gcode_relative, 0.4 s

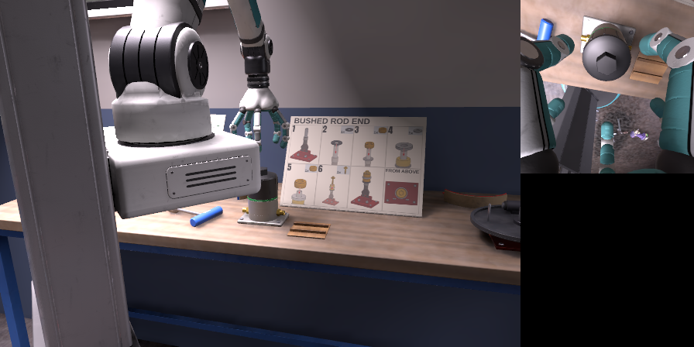R 430 395 1049, 0 -1 -100, 4 -100 1, 114, tips 0 -65 146, 61 -20 147, 38 52 147, -38 52 147, -62 -20 147. Camera -113 -629 1268, 45 86 -26, 88 -47 -4

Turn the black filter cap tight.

M2
